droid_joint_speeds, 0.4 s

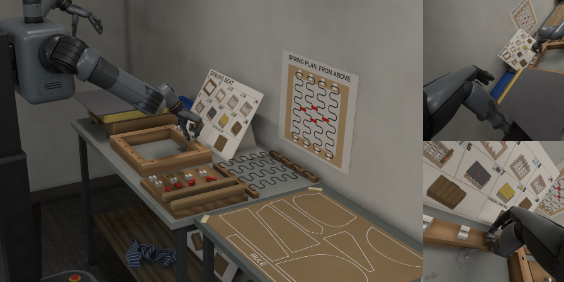R joints 50 26 -77 77 18 -74 101, 629 -59 47, 3 -1 -100, 90 -43 3, 5, tips 14 31 123, 25 61 124, 6 45 63, -14 43 56. L joints -5 55 48 117 89 -95 -22, 427 489 393, 16 -7 -98, -86 49 -18, 96, tips 17 13 122, 29 -106 123, 6 -107 125, -18 -107 121. Torso joints 758. Base. Camera -581 -1996 960, 52 77 -38, 83 -56 1

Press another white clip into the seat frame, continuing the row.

[0.01, 0.07, 0.05, 0.16, 0.01, -0.11, -0.02, 1.00, -0.013, -0.060, 0.022, 0.005, 0.054, 0.025, 0.000, 0.000, 0.000, 0.000, 0.000, 0.000, -0.02, -0.02, 0.04, 0.03, 0.01, -0.02, 0.00, 0.00, 0.000, 0.000, 0.000, 0.000, 0.000, 0.000, 0.000, 0.000, 0.000, 0.000, 0.000, 0.000, 0.000, 0.000, 0.000, 0.000]
